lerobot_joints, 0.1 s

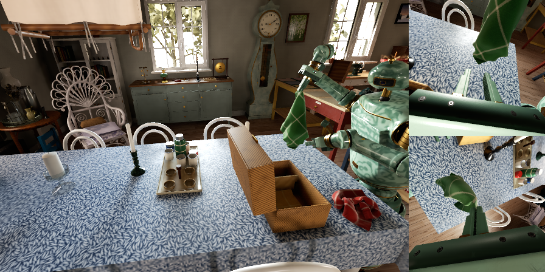R joints 138 25 -70 93 151 -136 17, 513 -90 422, 41 10 -90, 87 24 43, 2. L joints 111 71 -93 134 107 -37 2, 477 121 194, 34 -78 -53, -92 -39 -1, 28. Torso joints 180. Base. Camera 857 1073 683, 16 -88 -44, -99 -17 -3
{"right_j1.pos": 138.0, "right_j2.pos": 25.4, "right_j3.pos": -70.4, "right_j4.pos": 92.6, "right_j5.pos": 150.9, "right_j6.pos": -135.7, "right_j7.pos": 17.4, "right_grip.pos": 2, "left_j1.pos": 110.7, "left_j2.pos": 70.9, "left_j3.pos": -92.9, "left_j4.pos": 133.9, "left_j5.pos": 107.3, "left_j6.pos": -37.1, "left_j7.pos": 2.1, "left_grip.pos": 25, "t1.pos": 179.8, "forward.pos": 0.0, "left.pos": 0.0, "turn_left.pos": 0.0}

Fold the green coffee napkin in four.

{"right_j1.pos": 138.0, "right_j2.pos": 25.4, "right_j3.pos": -70.4, "right_j4.pos": 92.6, "right_j5.pos": 150.9, "right_j6.pos": -135.7, "right_j7.pos": 17.5, "right_grip.pos": 0, "left_j1.pos": 110.7, "left_j2.pos": 70.9, "left_j3.pos": -92.9, "left_j4.pos": 133.9, "left_j5.pos": 107.3, "left_j6.pos": -37.1, "left_j7.pos": 2.1, "left_grip.pos": 25, "t1.pos": 179.8, "forward.pos": 0.0, "left.pos": 0.1, "turn_left.pos": 0.0}
